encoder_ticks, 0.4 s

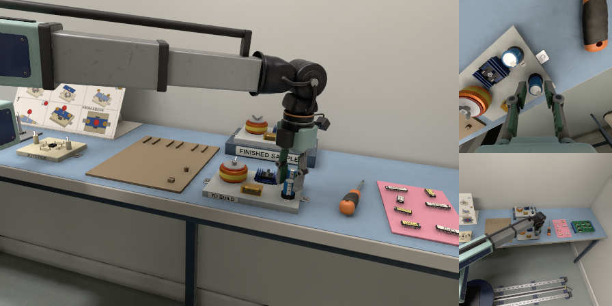R joints -31 86 150 150 0 -85 153, 704 388 57, 1 1 -100, 84 -54 0, 34. Torso joints 700. Base. Camera 734 -294 388, -23 90 -38, 96 27 6
1699,3025,150,150,2050,1076,3792,34,700,0,0,2048

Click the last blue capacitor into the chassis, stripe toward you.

1701,3028,150,150,2054,1074,3791,0,700,0,0,2048
